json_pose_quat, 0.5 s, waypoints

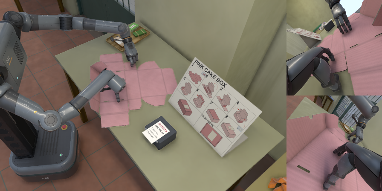R 606 -30 15, 3 3 -100, 5 100 3, 96, tips 16 -11 122, 29 102 125, 6 104 123, -18 103 121. L 698 220 4, 5 -11 -99, -35 93 -12, 28, tips 17 -16 108, 27 -77 109, 6 -44 75, -13 -40 67. Base. Camera 655 -960 1107, 7 63 -77, 99 -10 0
{"right": {"position": [0.606, -0.030, 0.015], "rotation": [0.014, 0.027, 0.999, 0.014], "gripper": 0.096, "thumb": [0.016, -0.011, 0.122], "index": [0.029, 0.102, 0.125], "middle": [0.006, 0.104, 0.123], "ring": [-0.018, 0.103, 0.121]}, "left": {"position": [0.698, 0.220, 0.004], "rotation": [0.014, -0.182, 0.981, -0.060], "gripper": 0.028, "thumb": [0.017, -0.016, 0.108], "index": [0.027, -0.077, 0.109], "middle": [0.006, -0.044, 0.075], "ring": [-0.013, -0.040, 0.067]}, "base": [0.000, 0.000, 0.000]}

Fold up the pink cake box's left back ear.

{"right": {"position": [0.601, -0.033, -0.009], "rotation": [-0.001, 0.020, 1.000, -0.002], "gripper": 0.094, "thumb": [0.017, -0.007, 0.123], "index": [0.028, 0.102, 0.125], "middle": [0.006, 0.102, 0.125]}, "left": {"position": [0.700, 0.204, -0.002], "rotation": [0.012, -0.182, 0.981, -0.060], "ring": [-0.013, -0.040, 0.066]}, "base": [0.000, 0.000, 0.001]}
